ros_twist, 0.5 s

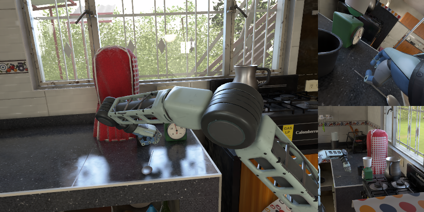R 737 -410 50, -18 -23 -96, -98 -2 19, 8, tips 15 25 90, 15 54 91, 5 36 62, -8 34 56, -18 33 50. Camera 755 333 390, -7 -97 -24, -100 8 -5

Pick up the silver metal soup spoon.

twist: {linear: {x: -0.025, y: 0.026, z: -0.037}, angular: {x: -0.03, y: 0.02, z: -0.34}}
gripper: {position: 0.008}
thumb: {thumb_x: 0.000, thumb_y: 0.000, thumb_z: 0.000}
index: {index_x: 0.000, index_y: 0.000, index_z: 0.000}
middle: {middle_x: 0.000, middle_y: 0.000, middle_z: 0.000}
ring: {ring_x: 0.000, ring_y: 0.000, ring_z: 0.000}
little: {little_x: 0.000, little_y: 0.000, little_z: 0.000}
